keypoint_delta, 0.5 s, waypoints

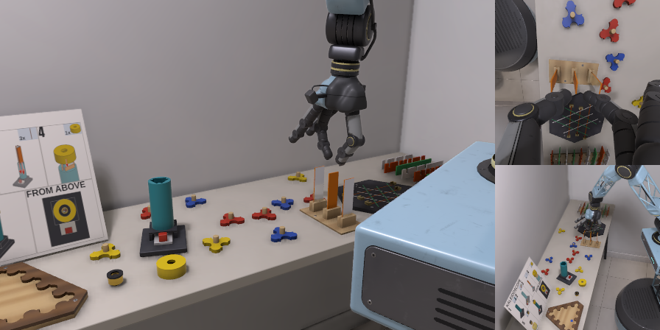R 195 256 913, -6 100 7, -53 -9 85, 18, tips 0 -22 176, 30 116 165, 0 19 178, -30 125 157. Camera 424, 0 30 96, 100 2 0

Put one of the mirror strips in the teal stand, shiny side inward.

R504504508504500492503501502t500499500i500505495m500500500r500500500
